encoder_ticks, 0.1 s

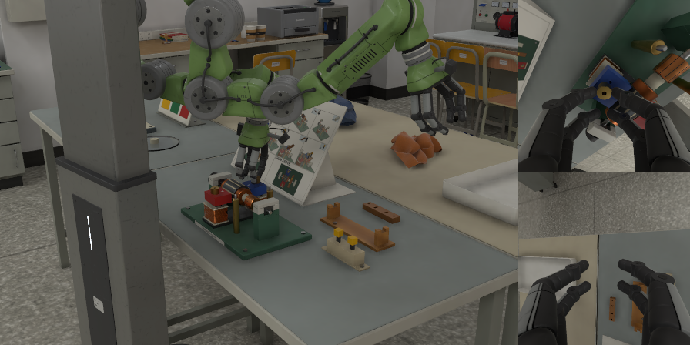R joints 55 -7 82 58 128 138 -95, 374 -614 1122, 25 -35 -90, -94 15 -32, 41, tips 19 -29 147, 18 29 147, -18 29 147, -18 -29 147. L joints -65 -27 95 30 51 -136 142, 234 -132 919, -6 14 -99, -90 -43 -1, 19, tips 19 18 147, 18 -18 146, -18 -12 146, -18 13 146. Torso joints 753. Base. Camera -820 -1282 1488, 65 68 -34, 72 -69 -2
2672,1971,2982,2710,3504,3614,966,41,19,-29,147,18,29,147,-18,29,147,-18,-29,147,1307,1742,3128,2390,2628,498,3662,19,19,18,147,18,-18,146,-18,-12,146,-18,13,146,753,0,0,2048

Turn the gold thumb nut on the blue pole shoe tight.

2672,1972,2982,2710,3503,3615,966,42,19,-28,147,18,29,147,-18,29,147,-18,-29,147,1295,1747,3091,2441,2609,475,3448,0,19,1,141,18,2,138,-18,5,138,-18,-3,138,753,0,0,2048
